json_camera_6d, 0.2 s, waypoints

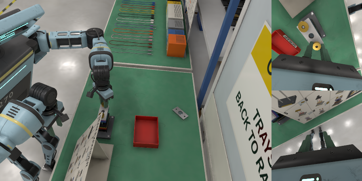R -335 160 946, -4 70 71, -34 66 -67, 44. L -164 68 1165, -4 71 71, -64 -56 52, 25. Base. Camera 1041, 4 -71 -71
{"right": {"position": [-0.335, 0.160, 0.946], "rotation": [0.941, 0.265, -0.212, -0.337, 0.658, -0.673], "gripper": 0.044}, "left": {"position": [-0.164, 0.068, 1.165], "rotation": [-0.764, 0.430, -0.480, -0.643, -0.560, 0.521], "gripper": 0.025}, "base": [0.000, 0.000, 0.000]}

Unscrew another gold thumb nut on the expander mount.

{"right": {"position": [-0.335, 0.160, 0.946], "rotation": [0.941, 0.265, -0.212, -0.337, 0.658, -0.673], "gripper": 0.044}, "left": {"position": [-0.164, 0.067, 1.164], "rotation": [-0.373, 0.644, -0.668, -0.927, -0.296, 0.231], "gripper": 0.021}, "base": [0.000, 0.000, 0.000]}
